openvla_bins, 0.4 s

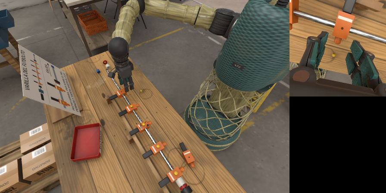R -99 -65 820, 5 61 79, -51 -67 54, 50. Base. Camera 734, -4 -61 -79

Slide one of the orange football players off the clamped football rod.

129 143 146 128 129 129 115 128 128 128
